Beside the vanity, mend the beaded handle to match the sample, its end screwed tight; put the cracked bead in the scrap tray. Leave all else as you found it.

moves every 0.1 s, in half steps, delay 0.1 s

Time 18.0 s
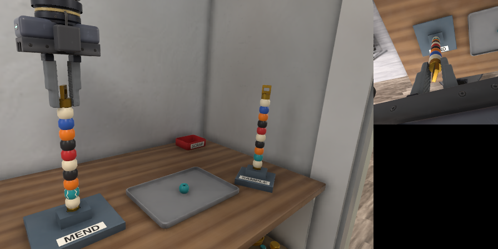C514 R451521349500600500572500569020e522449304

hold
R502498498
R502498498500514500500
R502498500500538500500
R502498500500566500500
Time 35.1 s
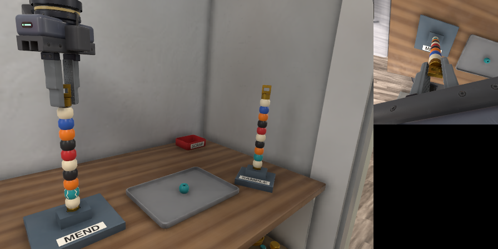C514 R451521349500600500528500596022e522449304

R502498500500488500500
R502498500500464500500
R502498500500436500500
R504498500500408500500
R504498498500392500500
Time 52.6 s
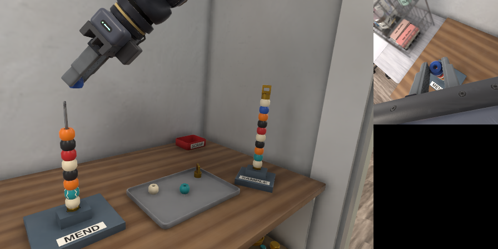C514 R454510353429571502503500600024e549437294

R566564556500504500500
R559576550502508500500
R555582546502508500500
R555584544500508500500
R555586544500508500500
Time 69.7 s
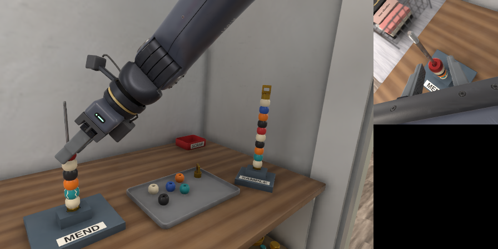C514 R449543349429571502503500600042e536443305

hold
hold
R502498500
R502498500500500500475
hold
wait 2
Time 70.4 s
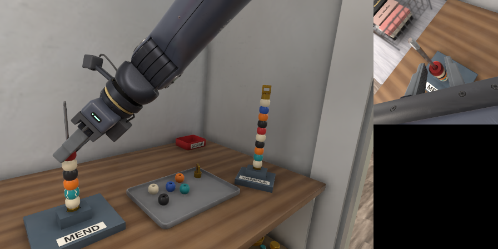C514 R449543349429571502503500600029e535443305

hold
hold
R502496500500500500492
R502478500
R502454500
R502424500
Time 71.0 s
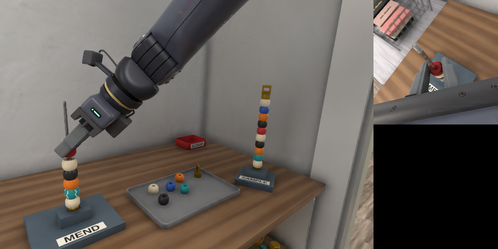C514 R449540349429571502503500600024e536443304

R502400500
R502388500
R508394501
R531418512
R560452526
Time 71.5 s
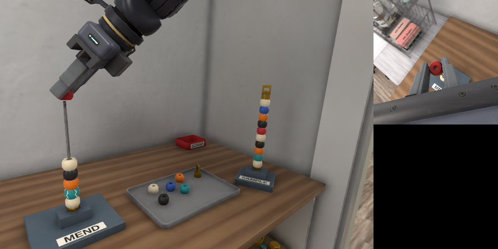C514 R450514349429571502503500600024e546438295

R577496535
R583534537
R576562533500502500500
R568576530
R564584530500504500500
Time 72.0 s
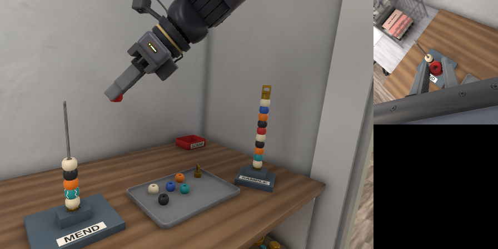C514 R470519358429570502504500600024e552437294

R562584528
R562584526
R562584528502502498500
R562584528502504498500
R560584526
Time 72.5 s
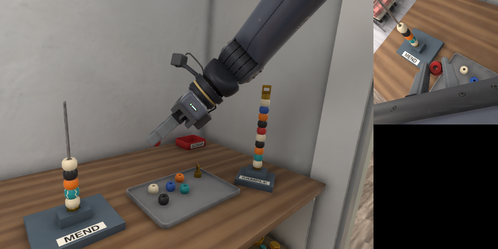C514 R485540365429570504505500600024e551440306

R558588526500504500500
R550588523
R535590516
R521586509
R510572503
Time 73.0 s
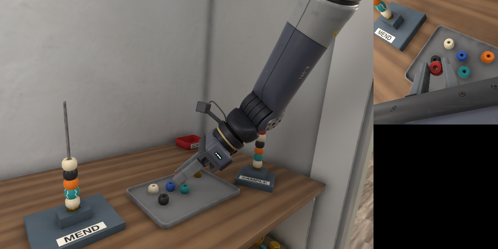C514 R499566371429570506508500600024e551449326

R502552500
R500534498
R500518498
hold
hold
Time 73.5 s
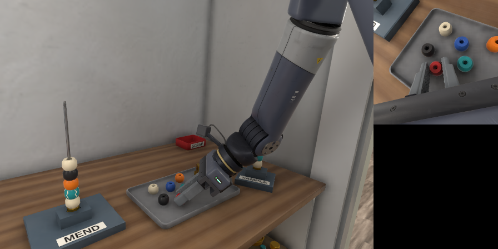C514 R499577371429570506508500600024e549457336

R502502498500500498511
hold
hold
R500498500
R500496500
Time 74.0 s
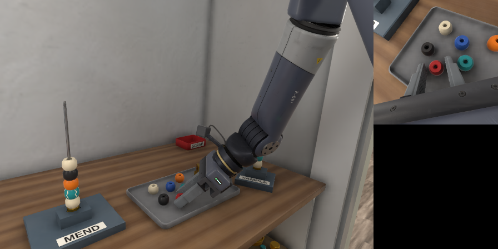C514 R499577371430571506508500600035e549457336

R500484500
R500466498500500502507
R491442493
R479426485
R456434469500498500500
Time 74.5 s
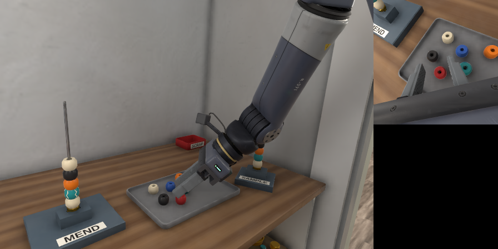C514 R498568370429570506508500600042e550453331

R433448456
R422458449500496500500
R420460447
R422462447500496500500
R420462447
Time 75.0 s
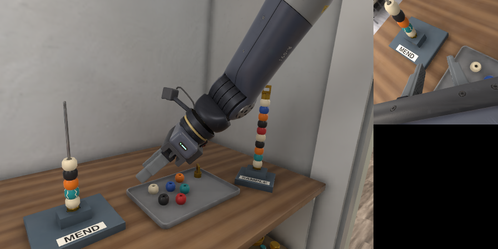C514 R479555359429571504506500600042e544444315

R427466457498496502500
R436474466498496502500
R440480478
R447486486
R447492493
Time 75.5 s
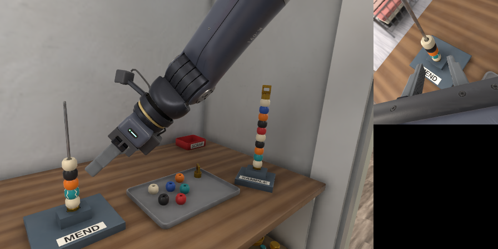C514 R462548350429571502503500600042e539442306

R450496497
R458498499
R468498500
R482500501
hold
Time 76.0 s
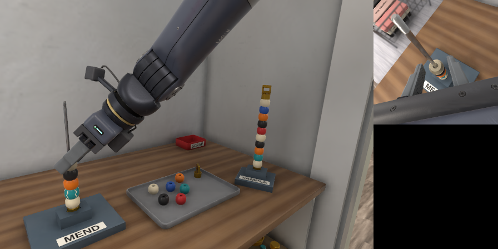C514 R449548349429571502503500600042e533445307

hold
hold
hold
R502498500500500500475
hold
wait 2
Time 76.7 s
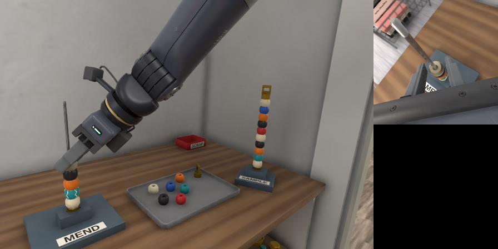C514 R449548349429571502503500600030e533445307

hold
hold
R502496500500500500492
R502484500
R502466500
R502440500
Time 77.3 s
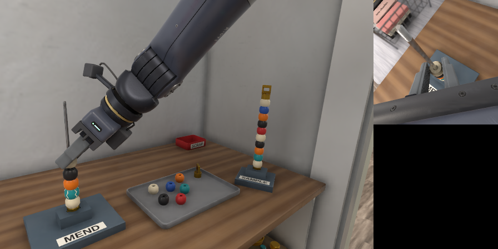C514 R448545349429571502503500600024e533444307

R502418500
R504408498
R502404498
R502406500
R506408504
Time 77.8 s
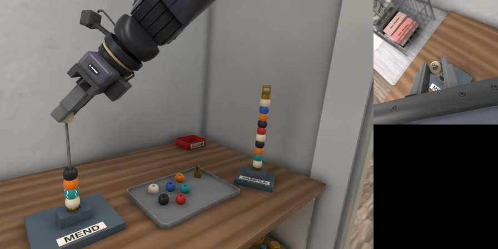C514 R449523349429571502503500600024e542439298

R531430516
R558456532
R577492545500502500500
R586528550500504500500
R584554551500510500500
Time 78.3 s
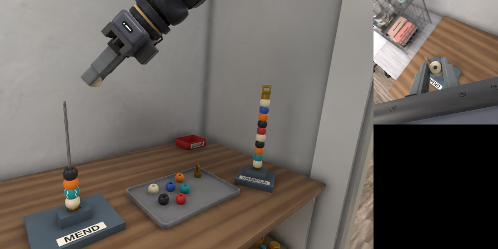C514 R459510355429571502504500600024e551437293

R577566549500514500500
R573568547502516500500
R573570547502516500500
R573570545500516498500
R575572545500516498500
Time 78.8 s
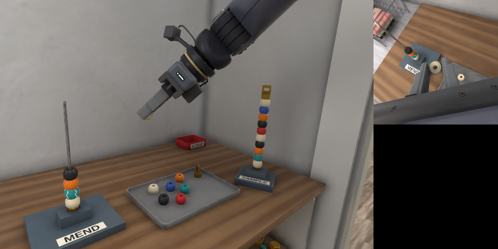C514 R482529369430570512517500599024e553438299

R575572545500514500500
R573568545500514500500
R573570545500516498500
R573570545500516498500
R571574543500516500500
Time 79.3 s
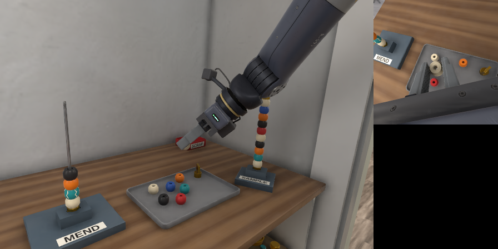C514 R502549381432570521530500595024e554442313

R563576538500514500500
R544584525
R525586514502504498500
R510570505
R504550500
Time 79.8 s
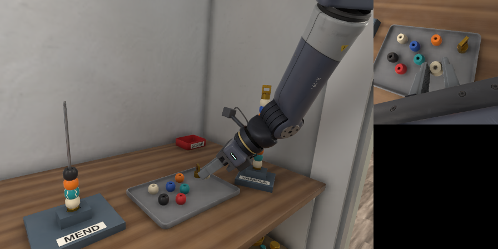C514 R514570389434571527538500592024e557453332

R500532500
R500518500
R500508498
hold
hold
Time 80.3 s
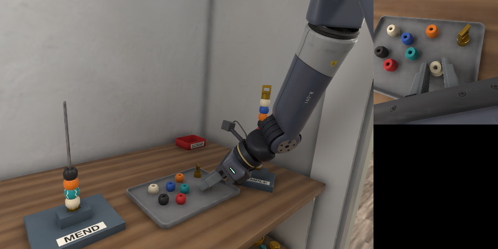C514 R514577389434570527538500592024e557458339

R500500498498500500511
hold
R500500500
hold
R502490500
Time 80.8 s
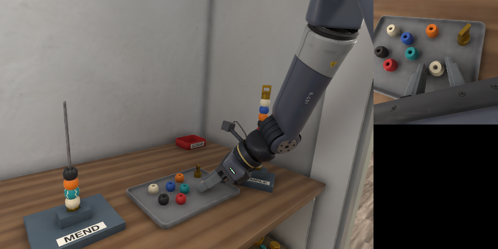C514 R514577389434571527538501592035e557458339

R502474498
R493452492500498500507
R481432483
R460434467500492500500
R434454446500486500500
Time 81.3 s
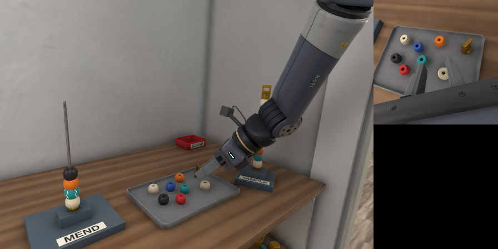C514 R512566387434571526537500593035e556452331

R417472433500482500500
R411478428500482500500
R413478430500482502500
R415478430500482502500
R415478432500482500500
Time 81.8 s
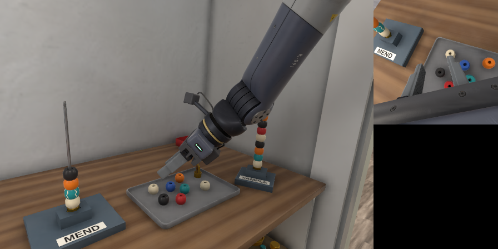C514 R491559371431571516523500597042e548446319

R415478430500482500500
R415478433500480502500
R422482441500480502500
R429484453500484502500
R440490470
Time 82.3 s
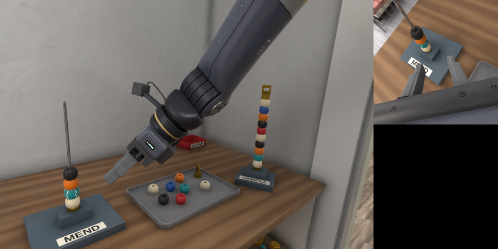C514 R468554353429571504506500600042e540444310

R445492484
R445496492
R448498497
R456498501
R472498500
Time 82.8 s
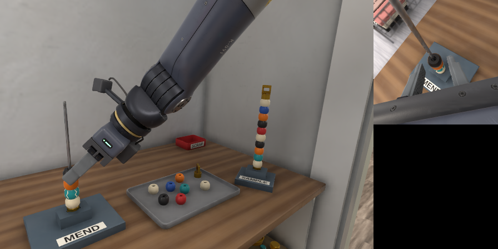C514 R451552349429570502503500600042e532446309

R488498501500500500500
hold
hold
hold
R504498500500500500475
hold
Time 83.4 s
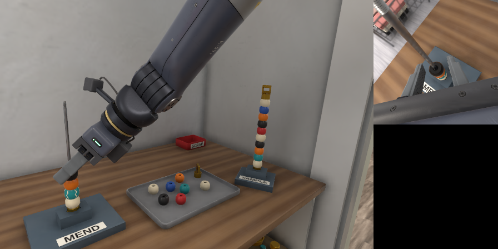C514 R448552349429571502503500600042e530447309

hold
hold
hold
hold
R500488500500500500492
R502470500
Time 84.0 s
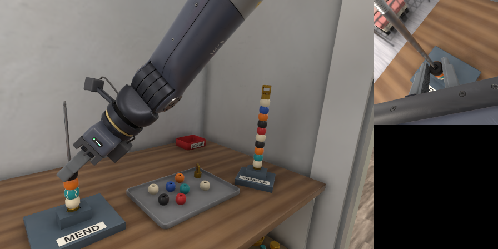C514 R449552349429571502503500600024e530447309

R502444500
R502416500
R502398500
R504394500
R502394500
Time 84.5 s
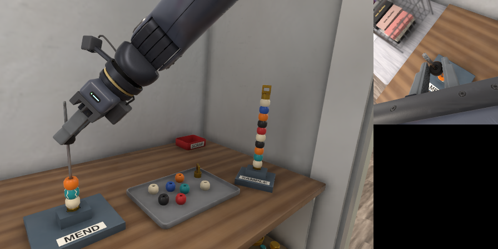C514 R449532349429571502503500600024e538441302

R502394500
R518408507
R543434517
R566472528
R580510535
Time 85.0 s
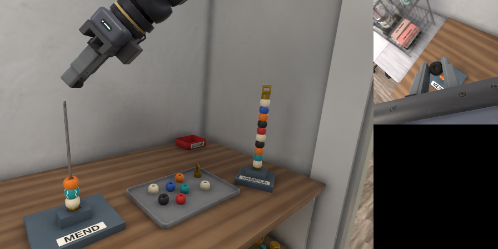C514 R455510352429571502503500600024e549437293

R585540538500502500500
R579558535500506500500
R570568531500510500500
R568572532500510500500
R568572532500508498500
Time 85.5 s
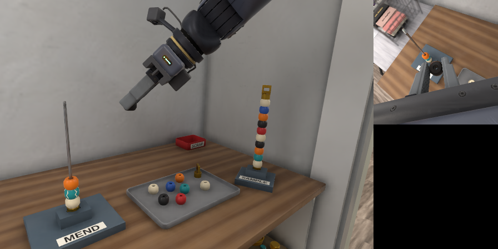C514 R476523361429570505508500600024e553437295

R570572531500508498500
R568572530500508500500
R568572530500508500500
R568572532500508498500
R568572532500508498500
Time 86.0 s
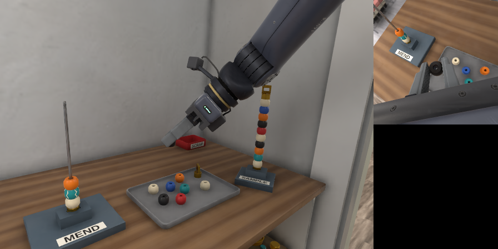C514 R494543369430570510515501599024e553439306

R566574528502508500500
R560576526502508500500
R549582521
R531584514
R515574507
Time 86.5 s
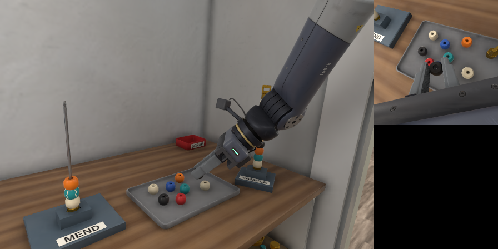C514 R510564376430570515520500598024e556448324

R504558502
R502542498
R500524498
R500512498
hold
